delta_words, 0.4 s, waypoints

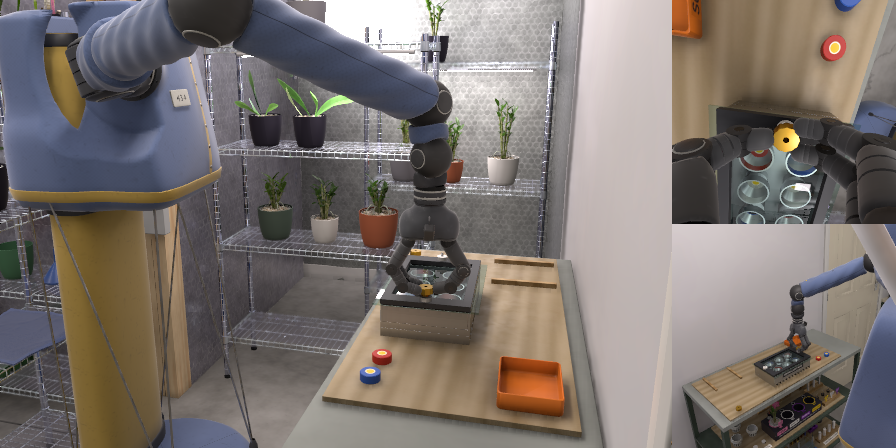R 169 444 1146, -1 100 0, -98 -1 20, 17, tips 0 -21 158, 15 19 159, -15 18 159. Base. Camera 551, 0 26 97, 100 1 0

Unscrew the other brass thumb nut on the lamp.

R left 1 ccw 46 close 15t500508497i500494498m500496498 B500500500
